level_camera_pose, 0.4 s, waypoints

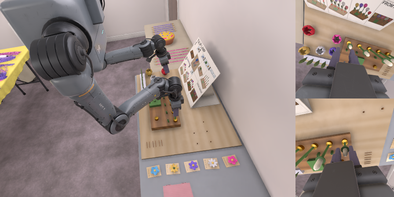R 50 803 637, 0 100 0, 11 0 -99, 27. L 26 718 928, 17 98 3, 18 0 -98, 30. Base. Camera 928, -10 72 69, 99 13 0
R513701409500600500511500401027 L507679482517598503518500402030 B500500500

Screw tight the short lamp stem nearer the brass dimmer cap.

R513701409500600500586500449027 L506679482
